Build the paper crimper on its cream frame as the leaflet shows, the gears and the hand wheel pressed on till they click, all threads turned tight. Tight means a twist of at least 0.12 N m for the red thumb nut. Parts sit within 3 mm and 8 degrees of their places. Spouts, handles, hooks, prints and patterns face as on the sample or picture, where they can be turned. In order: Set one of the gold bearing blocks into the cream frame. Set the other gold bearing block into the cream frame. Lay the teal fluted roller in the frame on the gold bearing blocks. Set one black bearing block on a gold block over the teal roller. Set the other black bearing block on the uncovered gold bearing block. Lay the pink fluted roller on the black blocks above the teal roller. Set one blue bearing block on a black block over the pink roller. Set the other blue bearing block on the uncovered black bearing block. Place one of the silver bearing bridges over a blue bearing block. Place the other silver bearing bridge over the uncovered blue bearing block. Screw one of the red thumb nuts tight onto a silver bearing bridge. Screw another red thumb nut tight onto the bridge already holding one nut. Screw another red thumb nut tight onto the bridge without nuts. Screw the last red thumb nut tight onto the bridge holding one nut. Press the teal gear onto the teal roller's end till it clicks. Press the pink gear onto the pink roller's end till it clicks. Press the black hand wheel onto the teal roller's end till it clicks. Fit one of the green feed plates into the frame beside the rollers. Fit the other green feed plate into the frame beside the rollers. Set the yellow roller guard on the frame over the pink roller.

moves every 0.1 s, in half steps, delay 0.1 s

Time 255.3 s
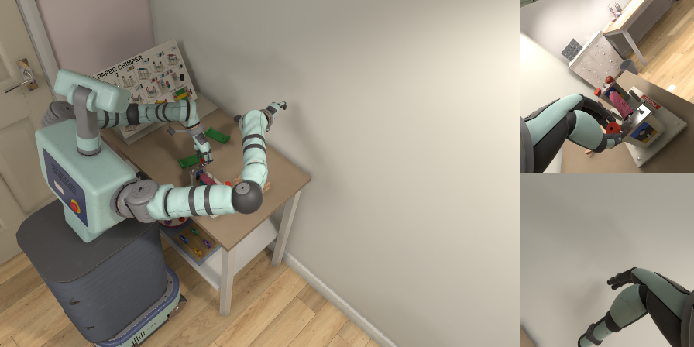C551 R535765525528588539551452572081t513490603i518589604m503590605e508738417 L471810509500600498427501569016t514474605i520445605m505446605e398800555

L498506500
hold
hold
hold
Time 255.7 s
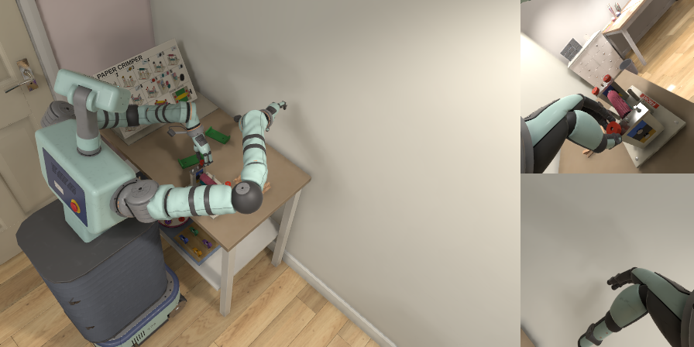C551 R535765525528588539551452571081t513490603i518589604m503590605e508738417 L471811509500600498427501569018t514475605i521444606m505446606e398801555

hold
L498496502t500491498i499505499m500504499
Lt500497500i500502500m500501500
Lt500501500i500499500m500499500
Lt500501500i500499500m500499500
Lt500502500i500498500m500498500
Lt500502500i500498500m500498500
Lt500506500i500494500m500494500
Lt499506500
Li499497500
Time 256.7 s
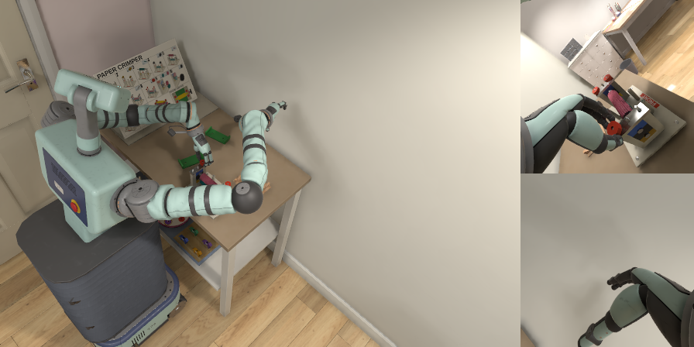C551 R535765525528588539551452572081t513490603i518589604m503590605e508738417 L471811509500600498427501569026t514479605i521440606m505442606e397801555

Li499501500
hold
Li500501500
L498498498
L501500492502502500500
